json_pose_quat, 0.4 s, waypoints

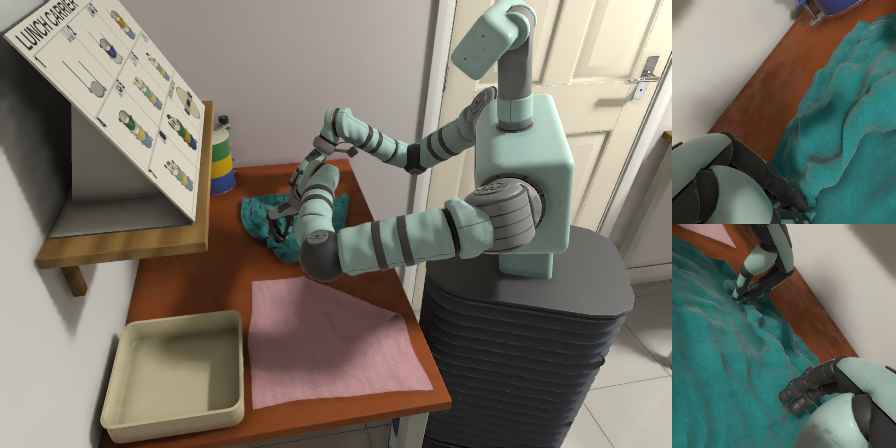R 544 -145 46, 2 2 -100, 72 70 2, 65, tips 13 0 104, 18 78 105, 3 78 105. L 564 39 19, 2 0 -100, -97 -24 -2, 0, tips 12 -31 105, 18 -41 105, 4 -40 106. Base. Camera 216 927 753, 18 -78 -59, -97 -23 1
{"right": {"position": [0.544, -0.145, 0.046], "rotation": [0.005, 0.388, 0.922, 0.011], "gripper": 0.065, "thumb": [0.013, 0.000, 0.104], "index": [0.018, 0.078, 0.105], "middle": [0.003, 0.078, 0.105]}, "left": {"position": [0.564, 0.039, 0.019], "rotation": [0.008, -0.788, 0.615, -0.006], "gripper": 0.000, "thumb": [0.012, -0.031, 0.105], "index": [0.018, -0.041, 0.105], "middle": [0.004, -0.040, 0.106]}, "base": [0.000, 0.000, 0.000]}

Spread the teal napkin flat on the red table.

{"right": {"position": [0.544, -0.144, 0.045], "gripper": 0.066, "middle": [0.003, 0.079, 0.105]}, "left": {"position": [0.564, 0.040, 0.019], "rotation": [0.007, -0.788, 0.615, -0.006], "gripper": 0.007, "thumb": [0.013, -0.022, 0.105], "index": [0.018, -0.056, 0.107], "middle": [0.003, -0.052, 0.106]}}
